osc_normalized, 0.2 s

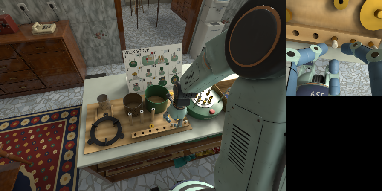R 345 -38 912, -1 0 -100, -34 -94 0, 26, tips 0 -21 146, 18 11 147, -18 10 147. Base. Head -12 50. Camera 47 194 1534, 63 -13 -77, -21 -98 0

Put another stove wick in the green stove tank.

[0.003, -0.007, -0.047, 0.000, 0.000, 0.000, 0.64, 0.000, 0.000, 0.000, 0.000, 0.000, 0.000, 0.000, 0.000, 0.000, 0.000, 0.000, 0.000, 0.000, 0.000]
